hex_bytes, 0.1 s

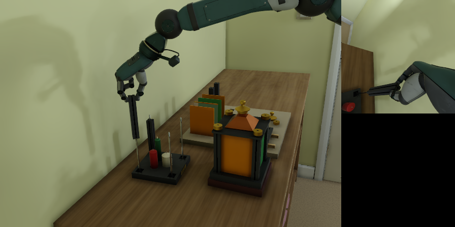R -131 303 865, -8 96 28, -97 -1 -25, 6, tips 16 32 124, 15 62 125, 7 45 63. Base. Camera 1353, -2 38 92, 100 6 0

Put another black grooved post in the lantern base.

81880B87F82387D89AFFF800800800800800800800800800800800800
